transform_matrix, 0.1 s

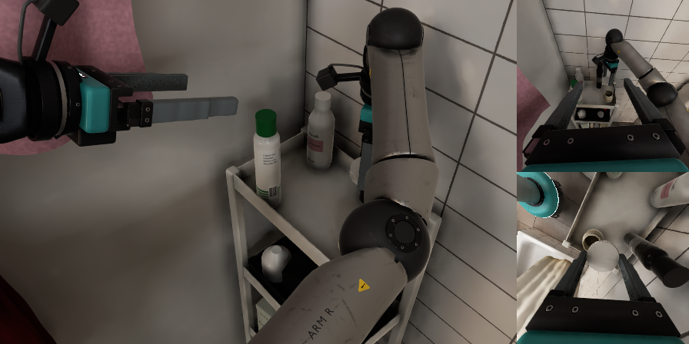R 508 -363 167, 1 1 -100, 95 -31 0, 60. L 348 -152 408, 65 -66 -38, -66 -74 15, 80. Camera -66 -278 697, 72 12 -69, 12 -99 -4
right matrix: 0.311 0.950 0.006 0.508 0.950 -0.311 0.013 -0.363 0.014 0.002 -1.000 0.167; gripper: 0.060
left matrix: 0.381 -0.657 0.651 0.348 -0.154 -0.739 -0.656 -0.152 0.912 0.150 -0.382 0.408; gripper: 0.080

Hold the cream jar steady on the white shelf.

right gripper: 0.050
